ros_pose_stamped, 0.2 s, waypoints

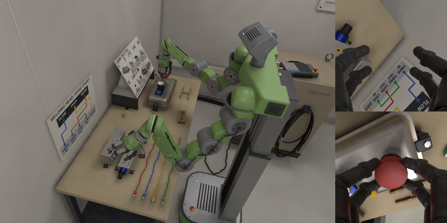R 566 -513 142, 0 0 -100, -37 -93 0, 30, tips 18 -23 145, 18 23 145, -18 23 145, -18 -23 145. L 562 394 251, 60 24 -76, 51 62 60, 64, tips 18 40 147, 18 -40 147, -18 -39 146, -18 39 146. Base. Camera 236 1013 1136, 14 -74 -66, -97 -24 7
right_pose: {position: {x: 0.5660, y: -0.5126, z: 0.1419}, orientation: {x: -0.983, y: 0.186, z: 0.002, w: 0.001}}
right_gripper: {position: 0.0297}
right_thumb: {thumb_x: 0.0183, thumb_y: -0.0229, thumb_z: 0.1455}
right_index: {index_x: 0.0184, index_y: 0.0228, index_z: 0.1453}
right_middle: {middle_x: -0.0184, middle_y: 0.0228, middle_z: 0.1454}
right_ring: {ring_x: -0.0184, ring_y: -0.0228, ring_z: 0.1451}
left_pose: {position: {x: 0.5616, y: 0.3936, z: 0.2510}, orientation: {x: 0.361, y: 0.867, z: 0.243, w: 0.244}}
left_gripper: {position: 0.0641}
left_thumb: {thumb_x: 0.0184, thumb_y: 0.0402, thumb_z: 0.1465}
left_index: {index_x: 0.0184, index_y: -0.0399, index_z: 0.1466}
left_middle: {middle_x: -0.0184, middle_y: -0.0393, middle_z: 0.1462}
left_ring: {ring_x: -0.0184, ring_y: 0.0395, ring_z: 0.1462}
base: {forward: 0.0000, left: 0.0000, turn_left: 0.000}

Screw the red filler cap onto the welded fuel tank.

right_pose: {position: {x: 0.5699, y: -0.5145, z: 0.1397}, orientation: {x: -0.983, y: 0.186, z: 0.000, w: 0.001}}
right_gripper: {position: 0.0147}
right_thumb: {thumb_x: 0.0177, thumb_y: -0.0031, thumb_z: 0.1378}
right_index: {index_x: 0.0194, index_y: -0.0053, index_z: 0.1342}
right_middle: {middle_x: -0.0174, middle_y: -0.0052, middle_z: 0.1344}
right_ring: {ring_x: -0.0174, ring_y: 0.0052, ring_z: 0.1341}
left_pose: {position: {x: 0.5612, y: 0.3938, z: 0.2512}, orientation: {x: 0.361, y: 0.867, z: 0.243, w: 0.244}}
left_gripper: {position: 0.0643}
left_thumb: {thumb_x: 0.0184, thumb_y: 0.0403, thumb_z: 0.1465}
left_index: {index_x: 0.0184, index_y: -0.0402, index_z: 0.1466}
left_middle: {middle_x: -0.0184, middle_y: -0.0389, middle_z: 0.1463}
left_ring: {ring_x: -0.0184, ring_y: 0.0398, ring_z: 0.1462}
base: {forward: 0.0000, left: 0.0001, turn_left: 0.000}
